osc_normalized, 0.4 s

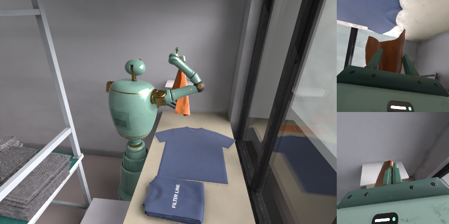R 404 -268 1456, 95 5 -31, 15 -93 32, 3. L 374 -215 1026, 24 -85 -47, 96 28 0, 55. Base. Camera -1191 -948 1877, 79 40 -47, 46 -89 1

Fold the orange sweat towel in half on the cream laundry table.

[0.000, 0.000, 0.000, 0.000, 0.000, 0.000, 1.00, -0.006, 0.013, 0.001, -0.006, -0.003, 0.002, 0.01, 0.000, 0.000, 0.000]
